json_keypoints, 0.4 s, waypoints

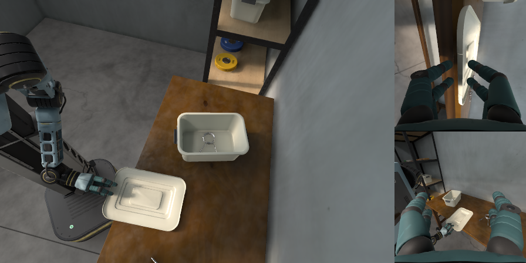R 336 -104 538, 9 99 -9, 99 -10 -7, 112, tips 19 -66 131, 19 66 131, -19 66 131, -19 -66 131. L 237 233 12, 65 69 -32, 22 23 95, 26, tips 19 21 132, 19 -21 131, -19 -21 131, -19 21 131. Camera 559 368 884, -38 32 -87, 52 85 8
{"right": {"points": [325.1, -223.0, 548.2, 270.6, -97.5, 542.5, 401.3, -110.3, 533.2], "thumb": [18.6, -65.8, 131.2], "index": [18.6, 65.7, 131.2], "middle": [-18.6, 65.7, 131.2], "ring": [-18.6, -65.7, 131.2]}, "left": {"points": [158.3, 150.8, 50.0, 241.8, 238.4, 33.7, 231.7, 228.0, -9.7], "thumb": [19.1, 21.0, 131.6], "index": [18.6, -21.0, 130.8], "middle": [-18.6, -20.9, 130.8], "ring": [-18.6, 20.9, 130.7]}}

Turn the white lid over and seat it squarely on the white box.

{"right": {"points": [325.9, -222.0, 548.1, 271.4, -96.5, 542.4, 402.1, -109.2, 533.1]}, "left": {"points": [159.0, 151.2, 35.4, 243.3, 239.6, 34.2, 237.0, 232.9, -11.0], "thumb": [19.2, 21.2, 131.6], "index": [18.6, -20.5, 130.9], "middle": [-18.6, -20.8, 130.8], "ring": [-18.6, 20.2, 131.0]}}
